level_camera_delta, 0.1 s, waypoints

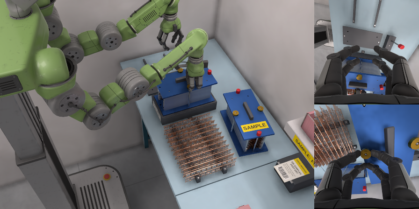R 128 1081 1035, 0 100 -1, -14 1 99, 20, tips 19 -19 146, 18 16 146, -18 5 146, -18 -6 146. L 33 1042 1273, 0 100 -1, 88 0 48, 32, tips 19 24 147, 18 -24 146, -18 -24 146, -18 23 147. Base. Camera 1278, -2 76 65, 100 3 0

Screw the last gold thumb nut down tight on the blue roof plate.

R501499500500499500484t500532483i500457472m500460467r500540468 L500500500500500500499t500500500i500500500m500500500r500500500 B499500500
